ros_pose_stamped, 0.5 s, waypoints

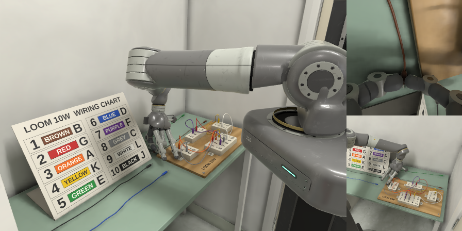R 271 -536 7, 15 25 -96, -32 93 19, 2, tips 0 -14 157, 30 117 163, 0 11 160, -30 117 163. Base. Camera 464 377 562, -27 -88 -38, -96 29 1
pose: {position: {x: 0.2711, y: -0.5362, z: 0.0070}, orientation: {x: -0.153, y: 0.977, z: 0.113, w: 0.093}}
gripper: {position: 0.0016}
thumb: {thumb_x: 0.0000, thumb_y: -0.0140, thumb_z: 0.1574}
index: {index_x: 0.0303, index_y: 0.1173, index_z: 0.1632}
middle: {middle_x: 0.0000, middle_y: 0.0109, middle_z: 0.1602}
ring: {ring_x: -0.0303, ring_y: 0.1172, ring_z: 0.1632}
base: {forward: 0.0000, left: 0.0000, turn_left: 0.000}

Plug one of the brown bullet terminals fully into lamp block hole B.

pose: {position: {x: 0.2753, y: -0.5457, z: 0.0282}, orientation: {x: -0.149, y: 0.978, z: 0.113, w: 0.094}}
gripper: {position: 0.0005}
thumb: {thumb_x: 0.0000, thumb_y: -0.0100, thumb_z: 0.1555}
index: {index_x: 0.0303, index_y: 0.1021, index_z: 0.1734}
middle: {middle_x: 0.0000, middle_y: 0.0039, middle_z: 0.1562}
ring: {ring_x: -0.0303, ring_y: 0.1020, ring_z: 0.1736}
base: {forward: 0.0001, left: 0.0000, turn_left: 0.000}
